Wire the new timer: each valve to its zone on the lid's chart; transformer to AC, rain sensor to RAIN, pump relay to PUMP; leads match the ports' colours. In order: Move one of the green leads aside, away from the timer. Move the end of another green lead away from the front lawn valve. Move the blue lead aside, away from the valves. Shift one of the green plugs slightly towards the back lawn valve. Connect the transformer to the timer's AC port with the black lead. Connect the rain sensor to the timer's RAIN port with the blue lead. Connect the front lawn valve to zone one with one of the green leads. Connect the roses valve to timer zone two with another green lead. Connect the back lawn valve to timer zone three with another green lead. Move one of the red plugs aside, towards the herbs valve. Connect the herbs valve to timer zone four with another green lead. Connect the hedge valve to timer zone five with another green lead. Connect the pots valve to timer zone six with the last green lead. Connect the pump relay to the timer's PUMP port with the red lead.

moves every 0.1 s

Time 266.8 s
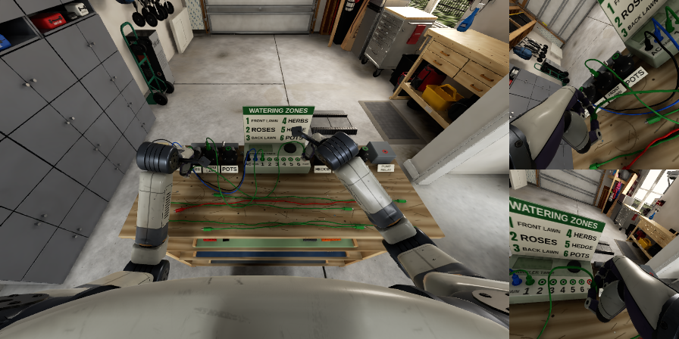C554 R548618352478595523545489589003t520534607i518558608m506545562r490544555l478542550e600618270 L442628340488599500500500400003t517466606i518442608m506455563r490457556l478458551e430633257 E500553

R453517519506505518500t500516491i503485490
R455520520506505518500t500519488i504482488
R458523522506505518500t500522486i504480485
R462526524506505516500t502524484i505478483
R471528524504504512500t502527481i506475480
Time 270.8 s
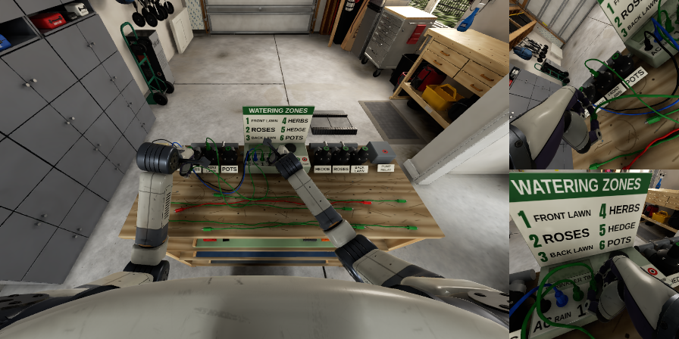C554 R518647373452581535558498582008t520530606i518563608m506545562r490543555l478542551e572629268 L442628340488599500500500400003t517466606i518442608m506455563r490457556l478458551e430634256 E500553

R498492501489500484500t499500500m500499506r500499502e503481535
R500492502488500483500t498500500r500499505l501498505e498481534
R499492501487500484500m500500506r500499504l501499504e488483530
R498490501487500485500t499500500m500500506r500499506l500500504
R498490501488500484500r500499505l500499504
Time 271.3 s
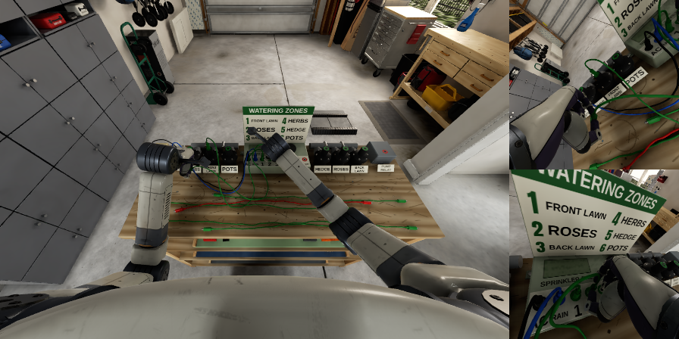C554 R519643373480597515558500582008t518530606i518563608m506544572r490541562l478540556e569621284 L442628340487599500500500400003t517466606i518442608m506455563r490457556l478458551e430634256 E500553

R498491501489500485500m500500503r500499505l501499504
R499494501493500490500r500500502
R500498500497500496500m500500501r500500501
hold
hold
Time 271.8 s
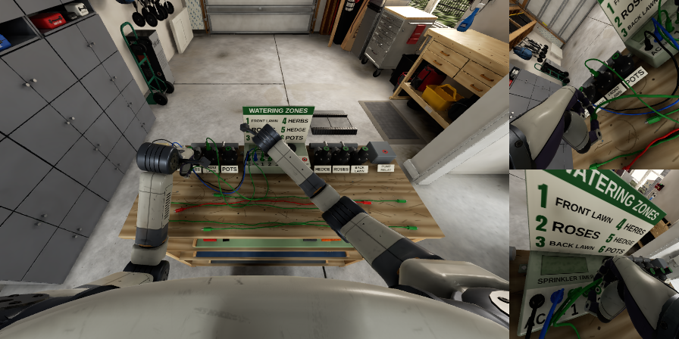C554 R519641372491599506558500582008t518530606i518563608m506544574r490540566l479539559e564616290 L442628340488599500500500400003t517466606i518442608m506455563r490457556l478458551e430634256 E500553

R499500501
R498500502t500505500i500495500
hold
Ri501495500
Rt500502500i501497500
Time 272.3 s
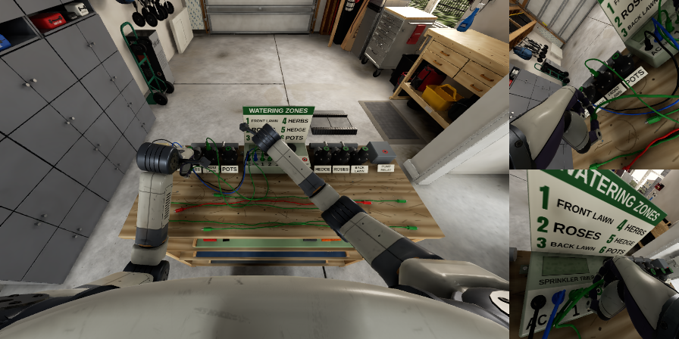C554 R519641373491599506558500582001t518535607i519558608m506544574r490540566l479539559e564616291 L442628340488599500500500400003t517466606i518442608m506455563r490457556l478458551e430634256 E500553

Ri500498500
Rt500502500
Rt500499499i500498499
Rt500505496i501493496m500500498r500500498l500500498
Rt500501499i500498499m500499500r499500500l500501500
R501501499t501506498i501495498m500500498r500500498l500500498
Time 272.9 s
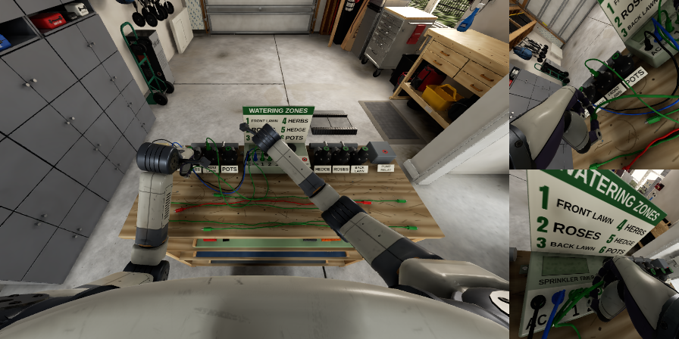C554 R519641373491599506558500582000t518537605i519555607m506543573r490540565l479539559e564616291 L442628340488599500500500400003t517466606i518442608m506455563r490457556l478458551e430634256 E500553

R503502498t501507497i501493497m500500497r500500497l500500497
R503505498m500500497l501500497
R501509499499500500500i501494497m500500497r500500497l501501498
R500513500t500505498i501496498m500500497r500500497l501501498
R500515500i500499500m500500497l500500498
